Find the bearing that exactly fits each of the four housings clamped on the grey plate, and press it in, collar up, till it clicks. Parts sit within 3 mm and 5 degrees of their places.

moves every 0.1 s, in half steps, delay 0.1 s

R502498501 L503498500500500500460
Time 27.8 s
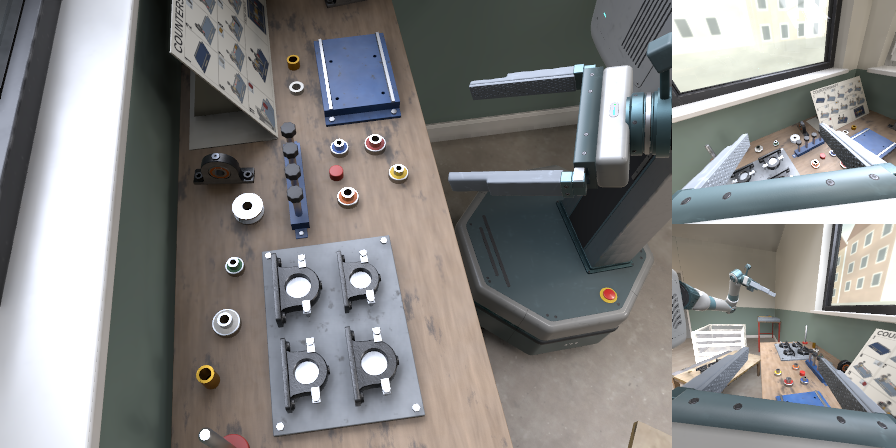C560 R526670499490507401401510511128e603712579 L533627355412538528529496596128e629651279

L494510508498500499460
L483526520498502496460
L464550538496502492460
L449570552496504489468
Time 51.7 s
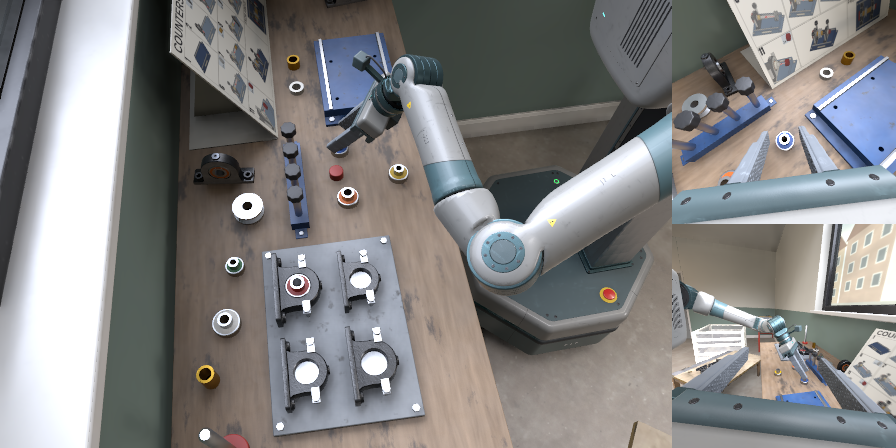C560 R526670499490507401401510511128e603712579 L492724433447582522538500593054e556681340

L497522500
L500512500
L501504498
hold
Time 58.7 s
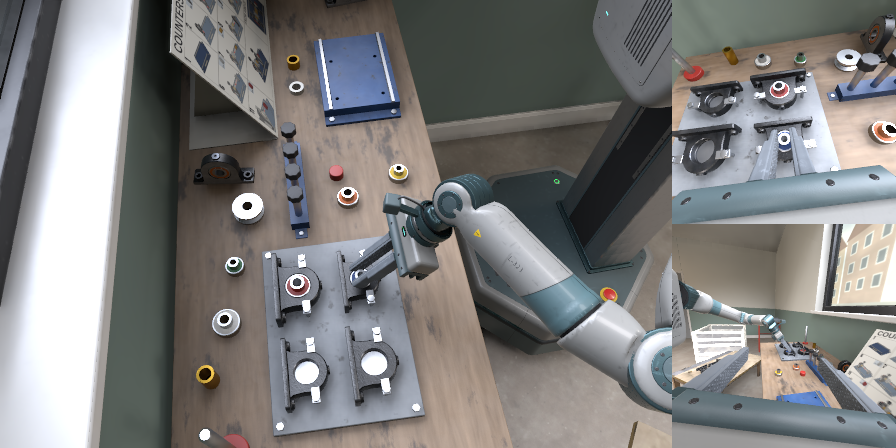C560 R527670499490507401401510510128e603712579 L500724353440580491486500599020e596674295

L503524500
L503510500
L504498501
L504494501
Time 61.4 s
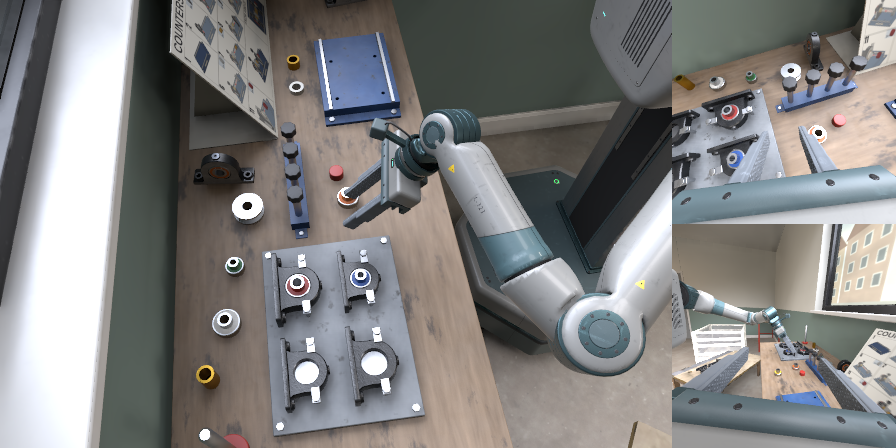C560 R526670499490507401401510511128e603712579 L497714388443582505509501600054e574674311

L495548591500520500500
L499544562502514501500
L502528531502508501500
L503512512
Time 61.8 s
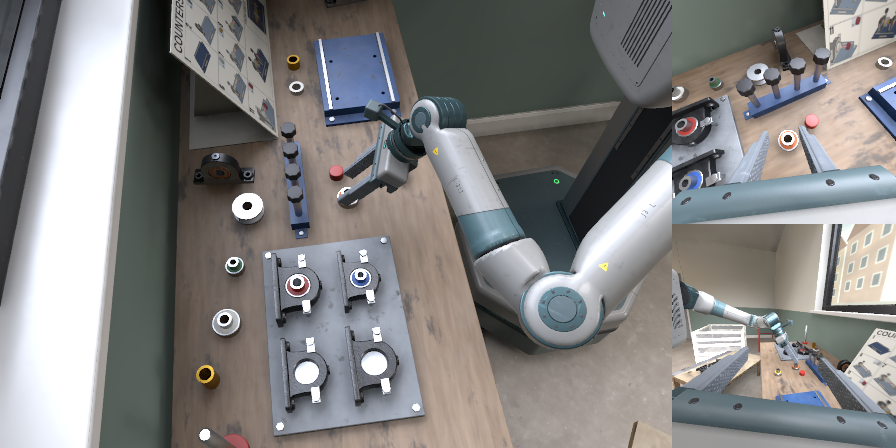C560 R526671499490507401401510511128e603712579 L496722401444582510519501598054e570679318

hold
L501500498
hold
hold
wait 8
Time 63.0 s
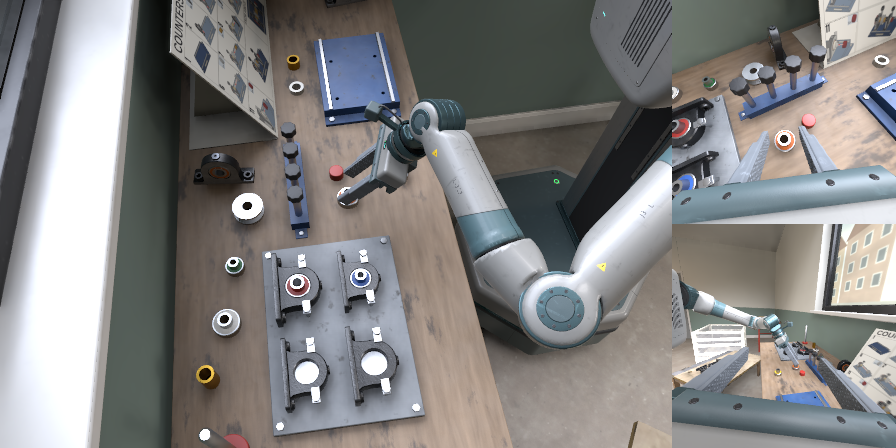C560 R526670499490507401401510511128e603712579 L496723401444582511519500598054e570679318

hold
L497510498
L492522497
L494528498
L498522499
L501512498
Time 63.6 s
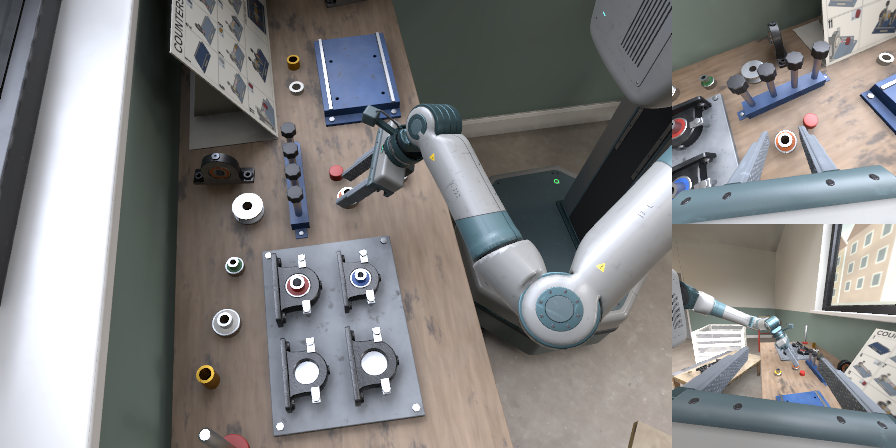C560 R526671499490507401401510511128e603712579 L495727401444582511519500598054e571681319

hold
hold
L501498498500500500460
L501498498500500500460
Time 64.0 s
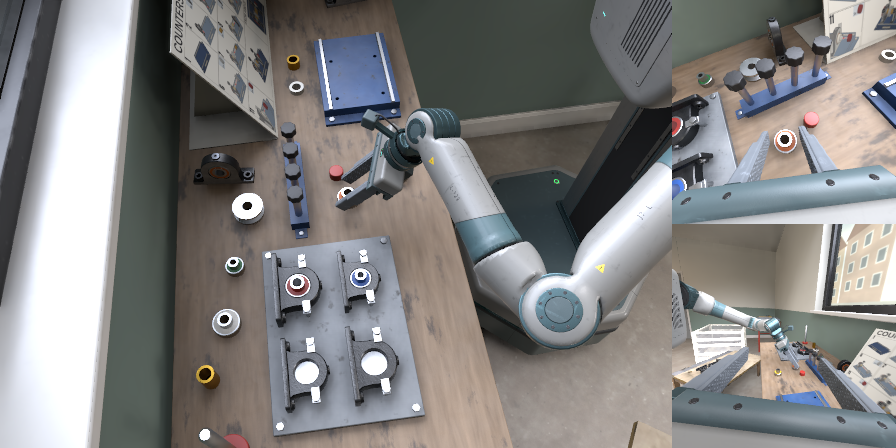C560 R526670499490507401401510511128e603712579 L495728401444582511519500598051e571682319

L503498500500500500464
hold
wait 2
L501476498
L501452496
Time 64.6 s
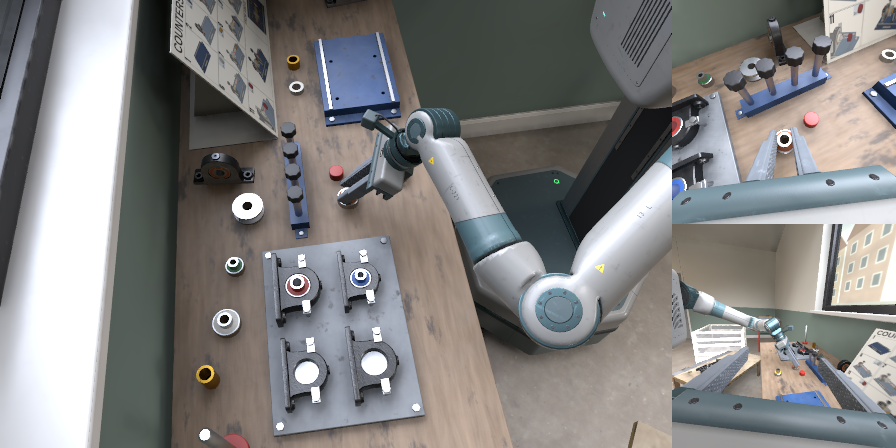C560 R526671499490507401401510511128e603712579 L495728401444582511519500598025e571681319

L502424477500492500500
L507412453500484500500
L512422420500474500500
L514440394502470501500e534472451
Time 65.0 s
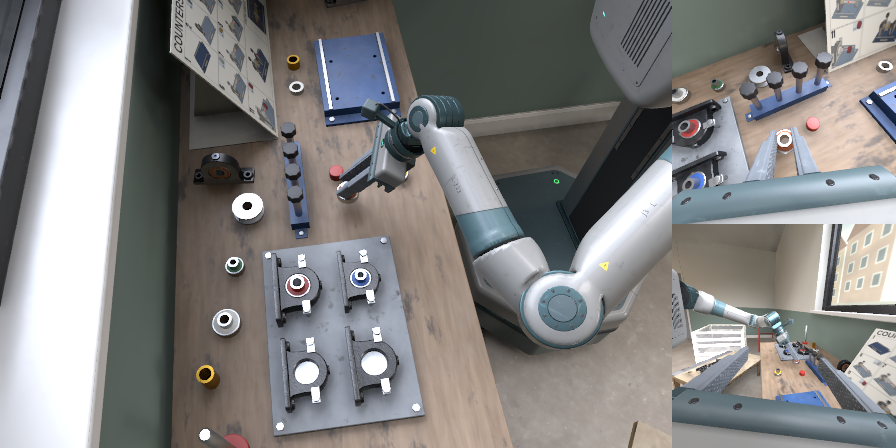C560 R526671499490507401401510511128e603712579 L495715396443582507514500599025e570674315

L517466376500468500500
L516482370500470500500
L518492369500470500500
L518500369500470500500
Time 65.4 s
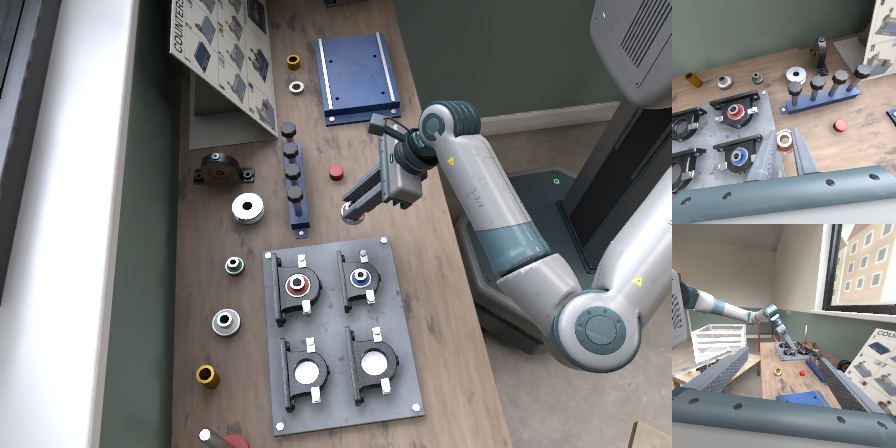C560 R526670499490507401401510511128e603712579 L498709375443582497495500600025e580671304

L518502369500468500500
L518504369500468500500
L517506373500470500500
L518504381500472500500
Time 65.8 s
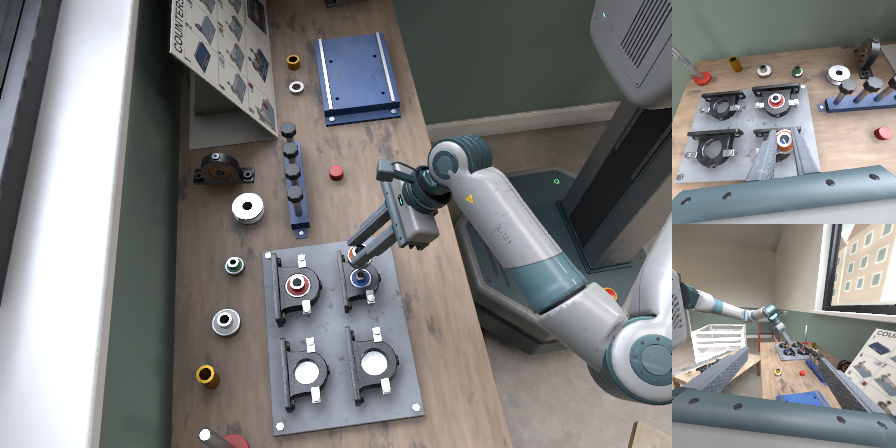C560 R526670499490507401401510511128e603712579 L500710352445582487476499597025e592668295

L515502402499476502500
L512502427497482500500
L508500459
L503498482500496500500
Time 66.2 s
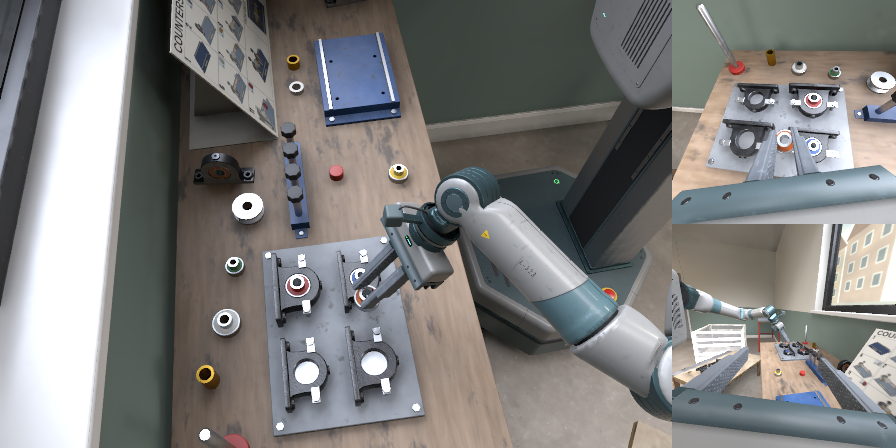C560 R526670499490507401401510511128e603712579 L503711336447582479463500593025e599666291

L502498497500498500500
hold
hold
hold
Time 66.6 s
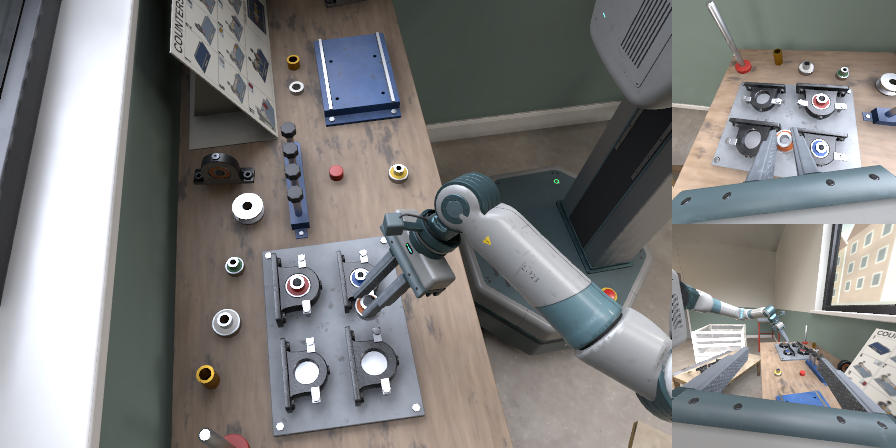C560 R526670499490507401401510511128e603712579 L503711335447582478462500593025e599666291

hold
L503496500
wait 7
L502498501
hold
hold
L505498476
L507498453
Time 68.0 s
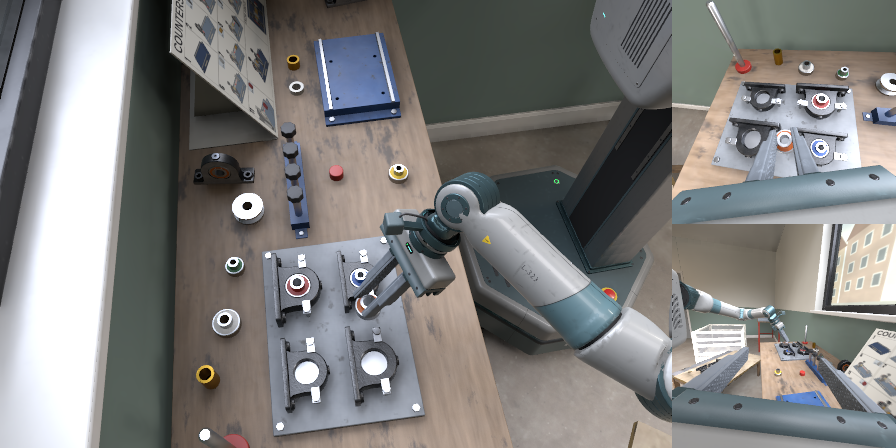C560 R526670499490507401401510511128e603712579 L503711334447582478462500593025e600666291

L509500427
L511504421
L509506424
L508510439
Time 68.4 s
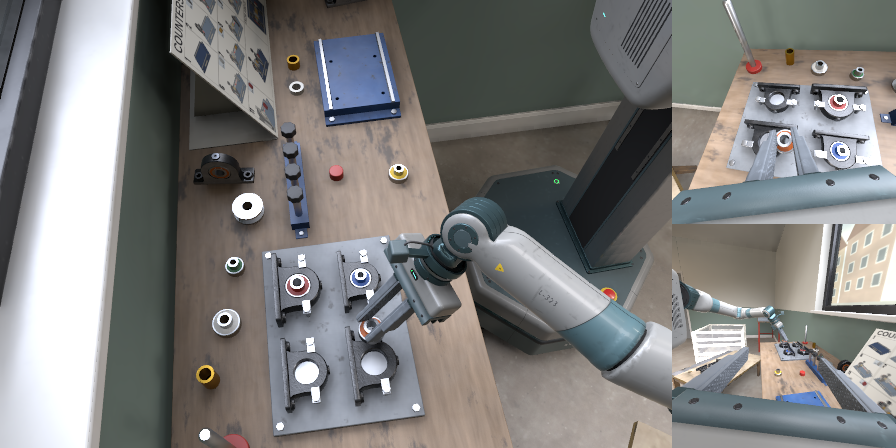C560 R526670499490507401401510511128e603712579 L504712321447582479462500593025e609663286

L506514455
L504516468
L504518481
L503518490
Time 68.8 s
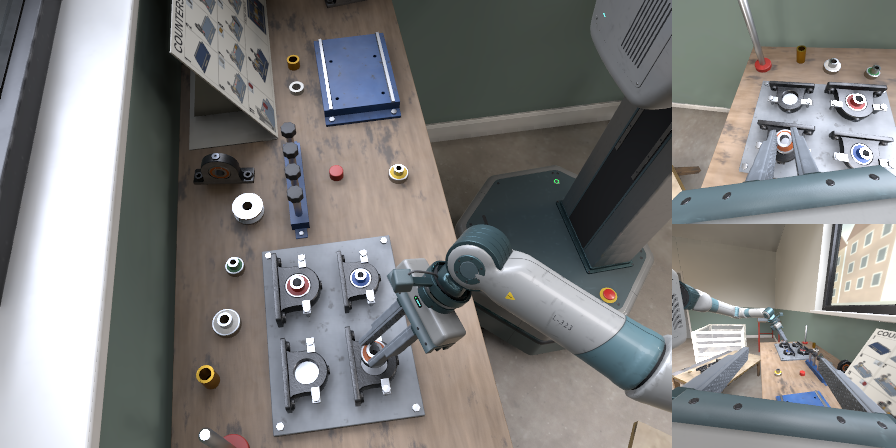C560 R526670499490507401401510511128e603712579 L505715314447582479462500593025e613663285

L504518498
L502516501
L502514501
L502512501
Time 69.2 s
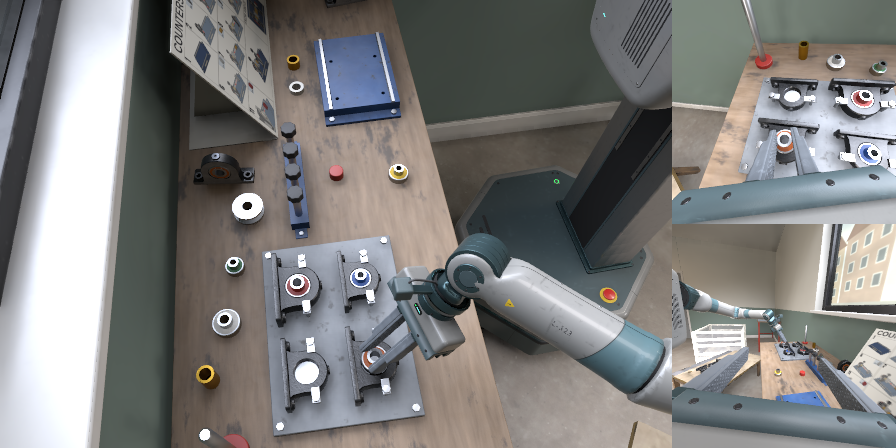C560 R526670499490507401401510511128e603712579 L505719314447582478462500593025e613664285

L502508501
hold
hold
hold
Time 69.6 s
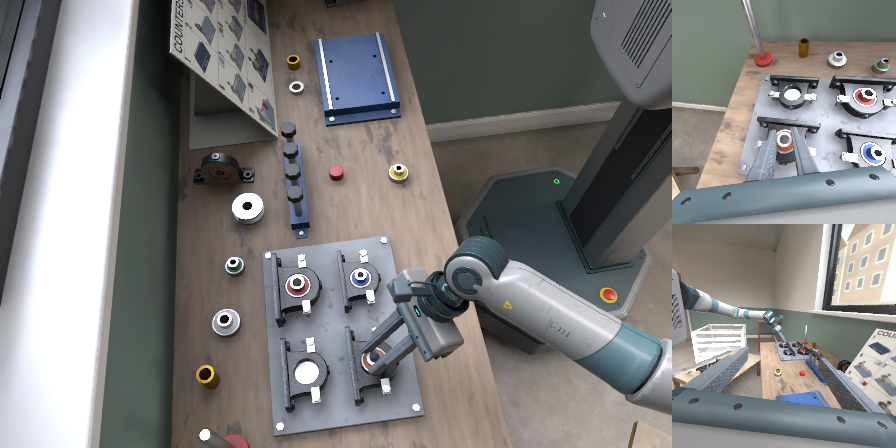C560 R526670499490507401401510511128e603712579 L505720314447582478462500593025e613665285

L502506501
L502514501
L502524501
L502528501
L503534502
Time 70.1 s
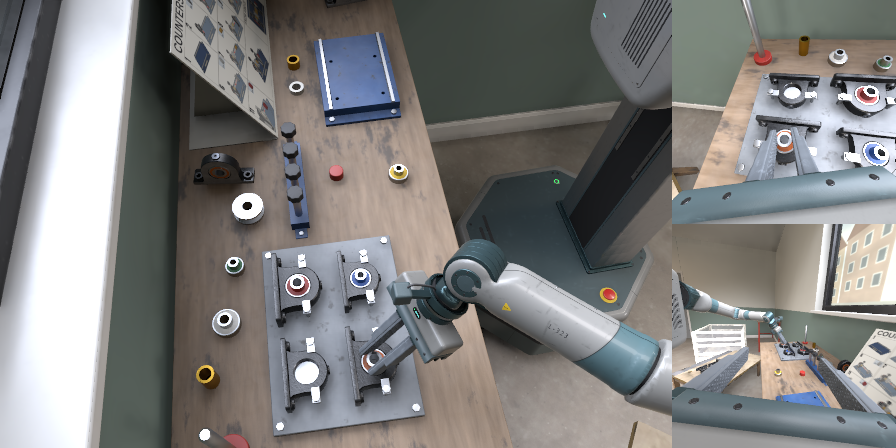C560 R527670499490507401401510510128e603712579 L505722314447582478462500593025e614666285

L502544501
L502552501
L503554502
hold
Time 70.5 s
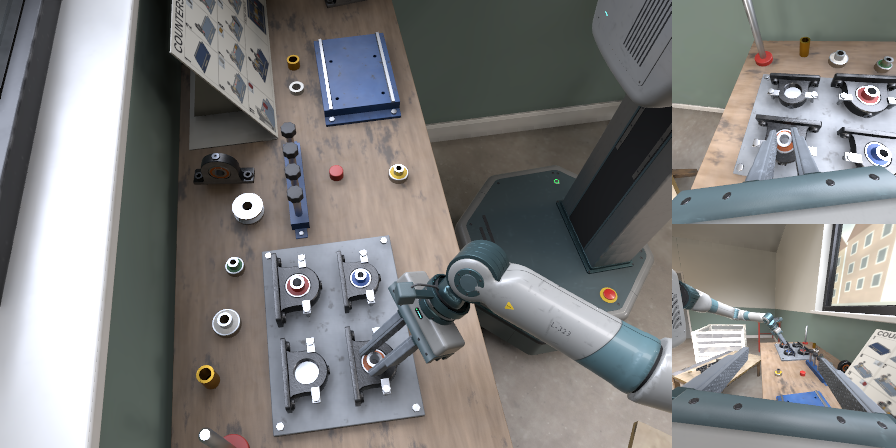C560 R527670499490507401401510510128e603712579 L505723314445580477462500592025e614667285

L503552502
L503540502
L503524502
L503510502
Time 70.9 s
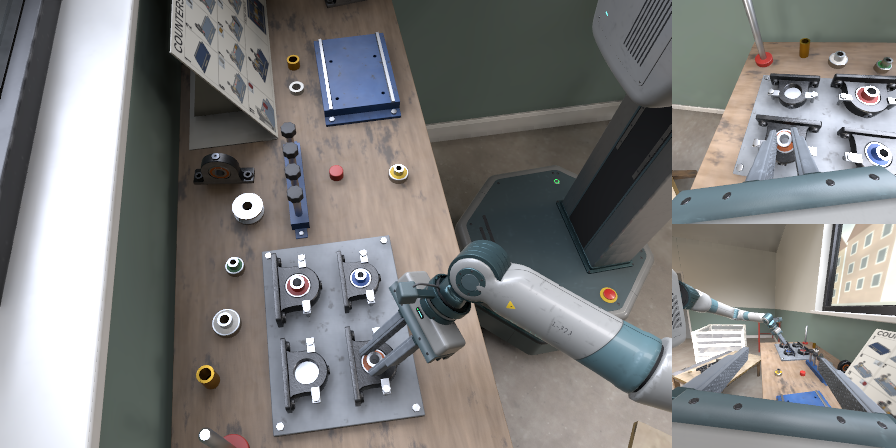C560 R527671499490507401401510511128e603712579 L505723314445580477462500592025e614667285

L503498502
L503494502
hold
hold
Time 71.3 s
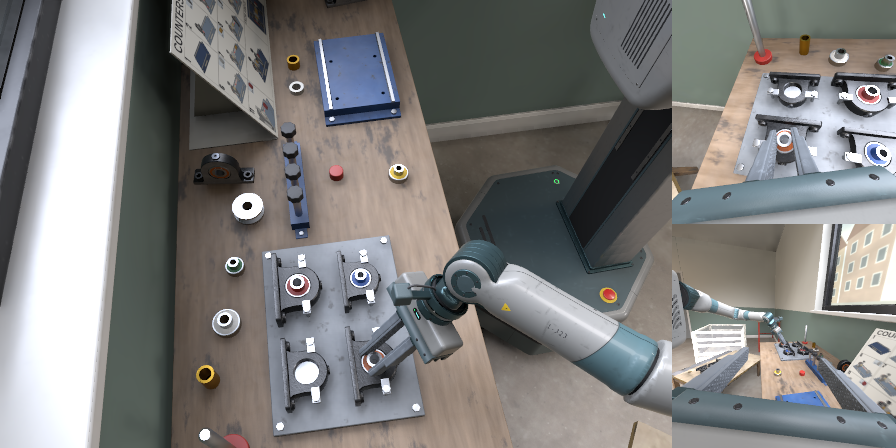C560 R526670499490507401401510511128e603712579 L505723314447582478462500592025e613666285

hold
hold
L500496503500502500511
L500498503
hold
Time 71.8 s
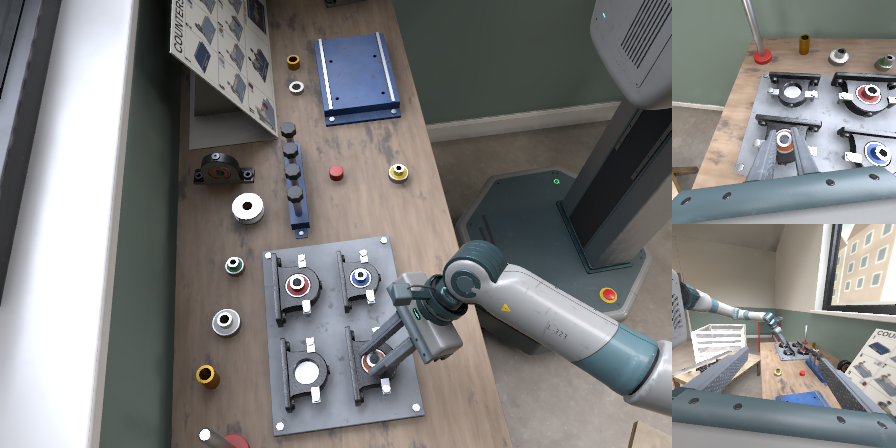C560 R526670499490507401401510511128e603712579 L505723314447582478462500593036e613666285

L503500500
hold
hold
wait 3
L503476500
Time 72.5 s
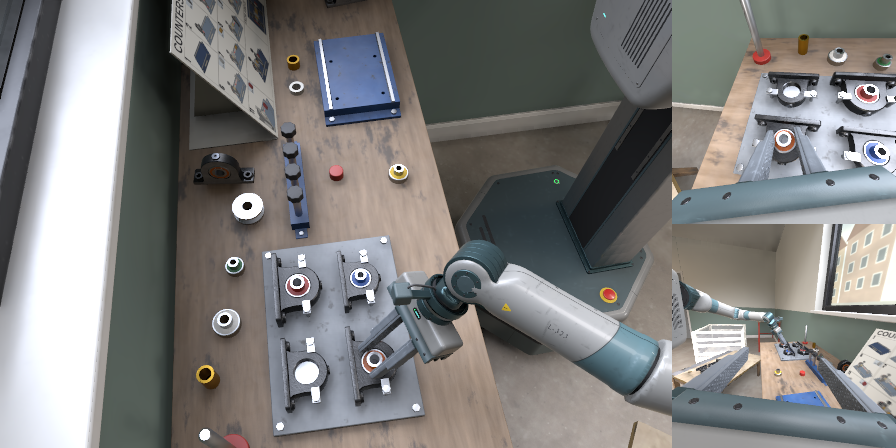C560 R526670499490507401401510511128e603712579 L505723314447582478463500593036e614666285

L504454505
L507440535500506500500
L512446574500516500518
L517460605500522500500
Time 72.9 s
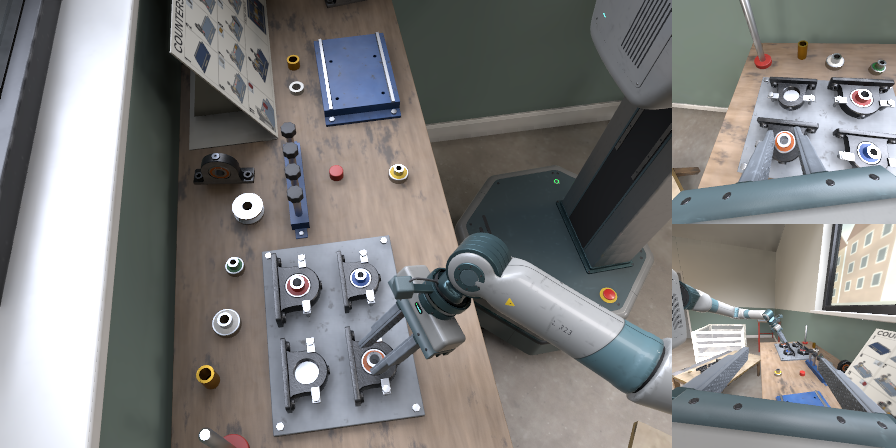C560 R526670499490507401401510511128e603712579 L505716317447582479464500593036e612663285

L521474620500524500500
L523486627500524500500
L524492629502526501500
L524496629503526500500
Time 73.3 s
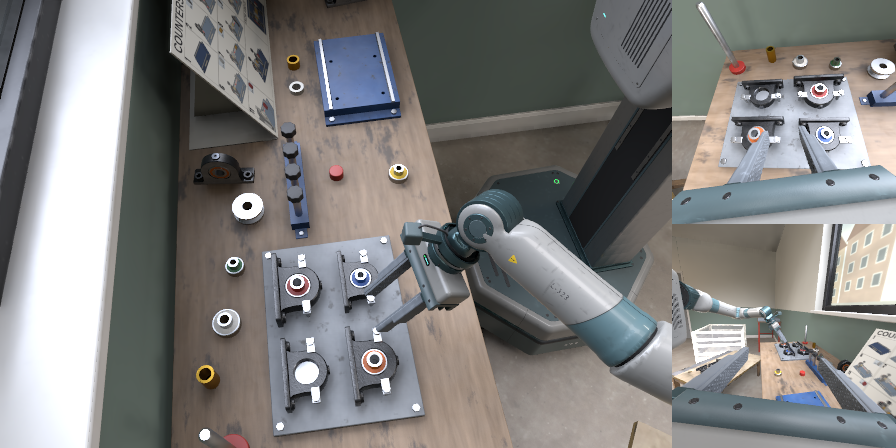C560 R526670499490507401401510511128e603712579 L509712338444582487478501598054e606666288

L524498629501526498500
L524500629500526500500
L524500629500526500500
L525502628500526500500
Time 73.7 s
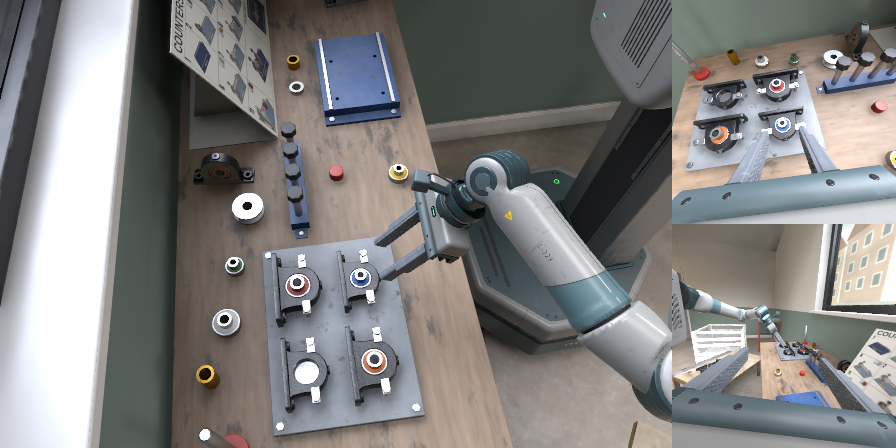C560 R526670499490507401401510511128e603712579 L512712361443582496494500600054e595670294

L526504629501526498500
L525508628500526500500
L525510628502526501500
L526516626500524500500
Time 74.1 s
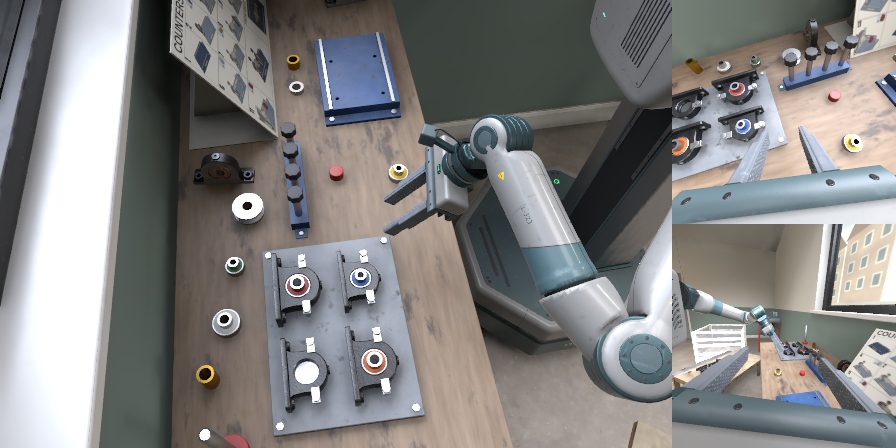C560 R526670499490507401401510511128e603712579 L516713383443582505510500600054e583675304

L526520626501524498500
L524528619500524500500
L522534608500524500500
L519536586502520501500
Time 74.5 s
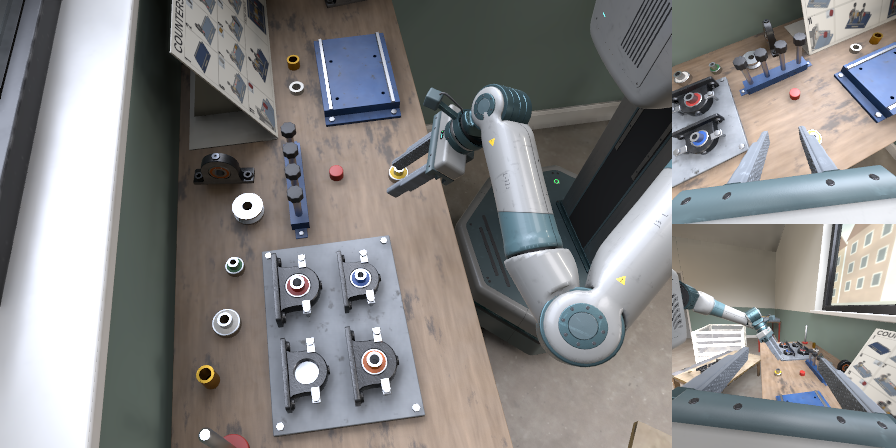C560 R526671499490507401401510511128e603712579 L520717405444582513524501597054e572681317

L516534559503516500500
L509524532
hold
hold
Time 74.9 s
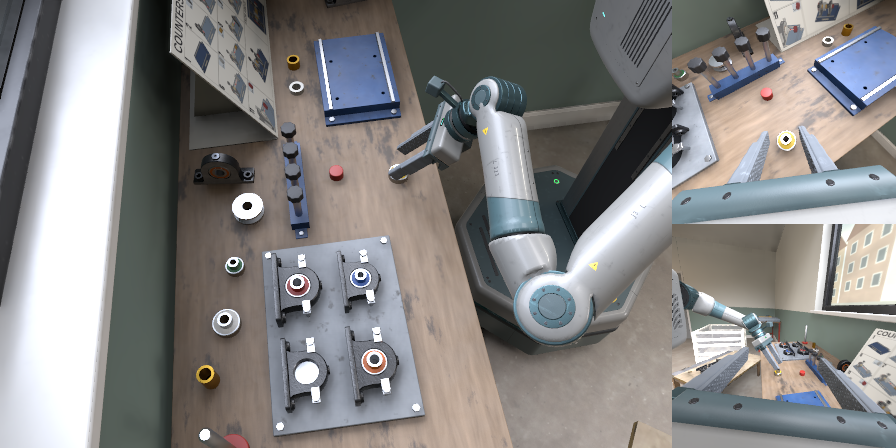C560 R526670499490507401401510511128e603712579 L522722415446582518532500595054e571685321

L501498498500500500500
hold
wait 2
L498512499
L496524499
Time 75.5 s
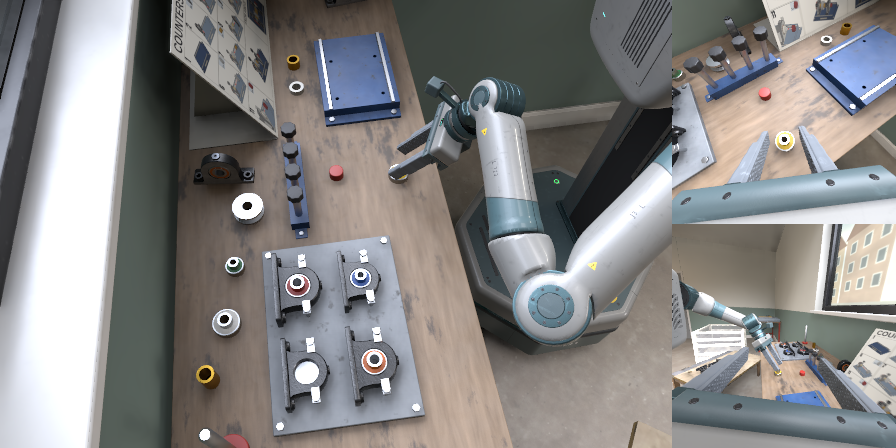C560 R526671499490507401401510511128e603712579 L522723416446582519532500595054e571685321

L496528499
L498522499
L501512498
hold
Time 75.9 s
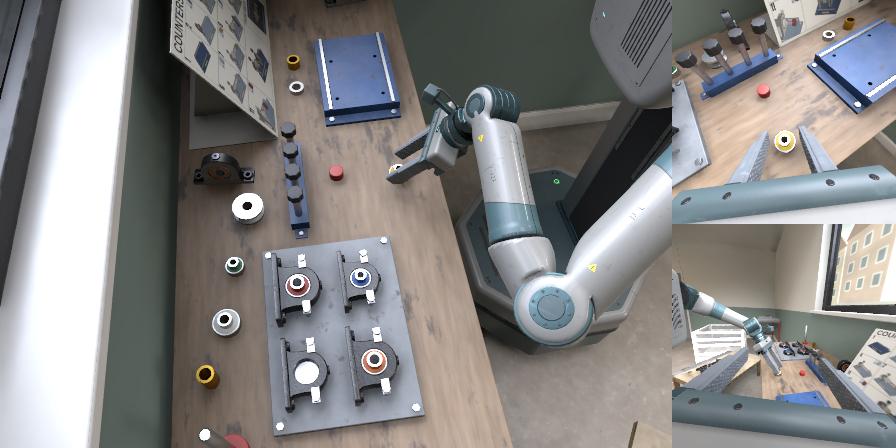C560 R526671499490507401401510511128e603712579 L521727416446582519532500595054e572687321

hold
L501498498500500500460
L501498498500500500460
L501498498500500500460
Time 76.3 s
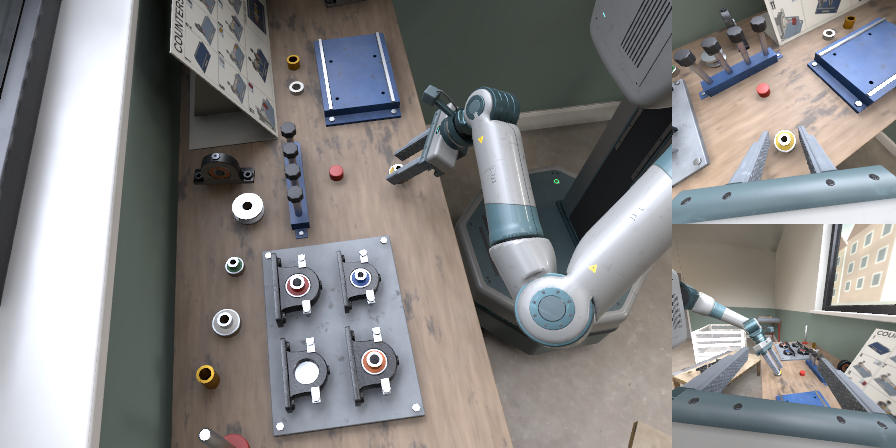C560 R526671499490507401401510511128e603712579 L521728416446582518532500595020e572687321

L503498500500500500479
hold
hold
L501474498
L499448494
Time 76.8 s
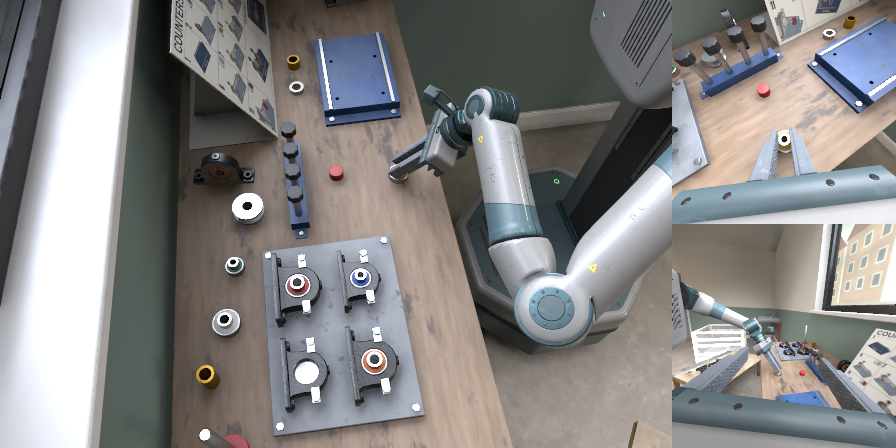C560 R526671499490507401401510511128e603712579 L521727416446582518532500595020e572687321

L490422473502492501500
L480416446500484500500e493452475
L465434412500478500500
L456462388499476502500
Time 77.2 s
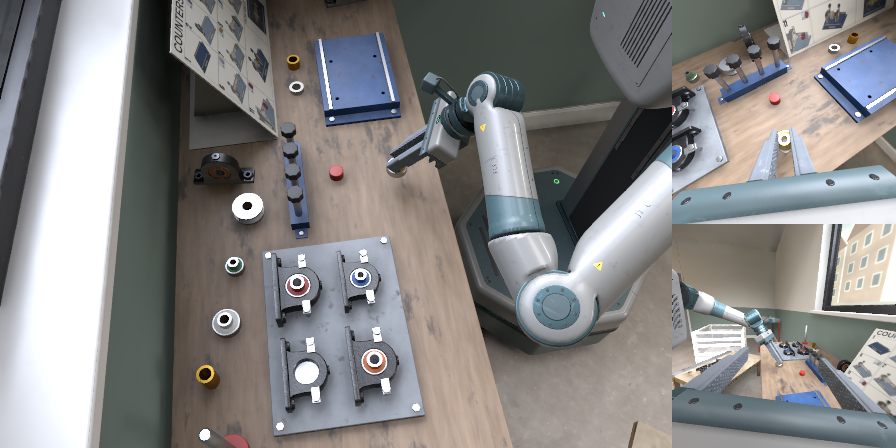C560 R526670499490507401401510511128e603712579 L518714408445582515525500597020e571679317

L450486376499474502500
L449494370499474502500
L448494372500472500500
L448496372500474500500
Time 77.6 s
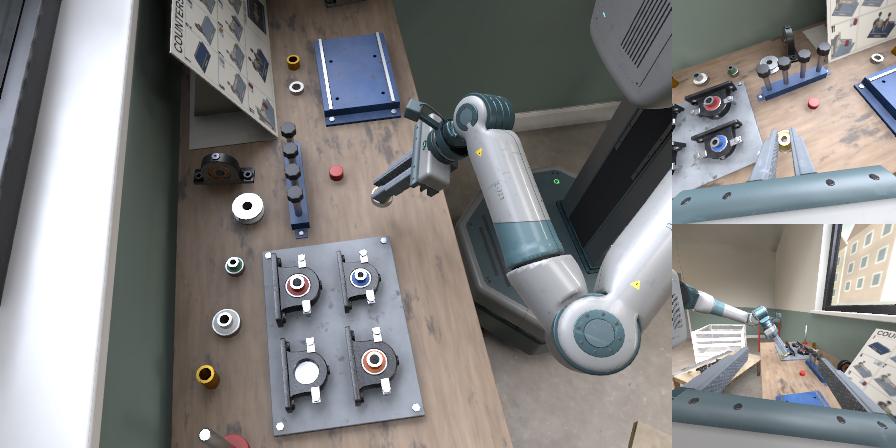C560 R526670499490507401401510511128e603712579 L508712383443582504508500600020e580674306

L448496372500474500500
L449496370499474502500
L449496370500472503500
L450496373500474503500
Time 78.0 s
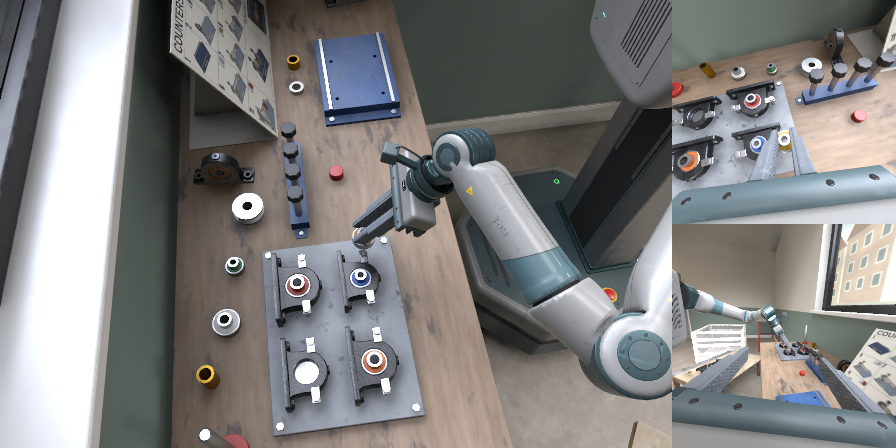C560 R526670499490507401401510511128e603712579 L499712363443582497494500600020e588670299

L450496373499474502500
L450494373499474502500
L451494374499474502500
L454494381500474500500
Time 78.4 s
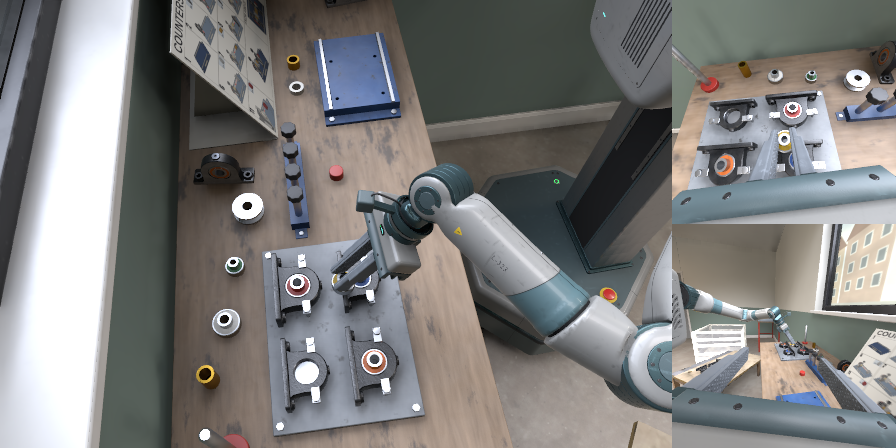C560 R526670499490507401401510511128e603712579 L490712341444582488478500598020e592667295

L463496403500478500500
L472496427499484502500
L485496459
L494496481
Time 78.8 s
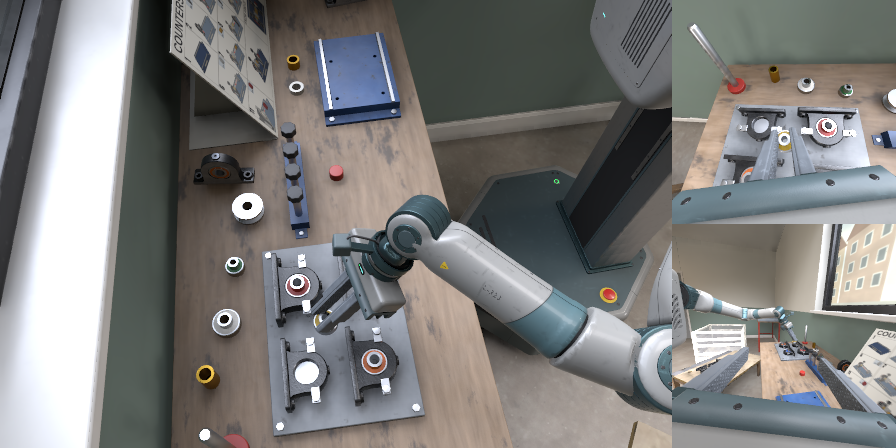C560 R526670499490507401401510511128e603712579 L484712326446582482468500595020e593666294

hold
L503498500
hold
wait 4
L491498476
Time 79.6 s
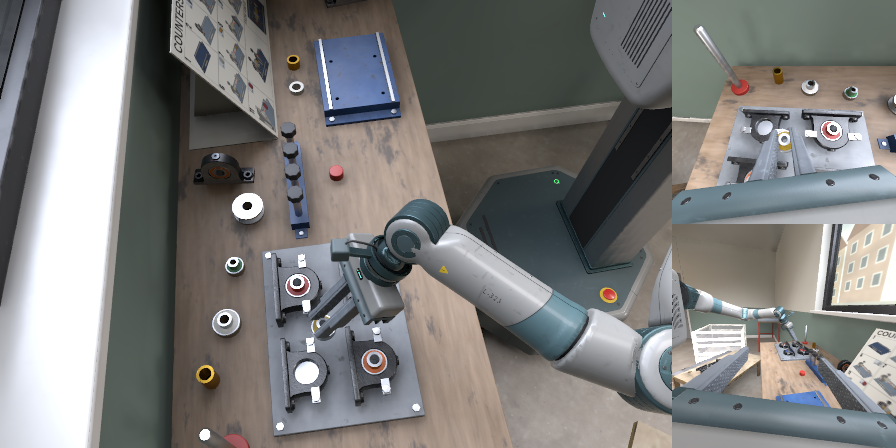C560 R526670499490507401401510511128e603712579 L484712326446582481468500595020e593666294

L479500452
L469502435
L469506435
L476512445
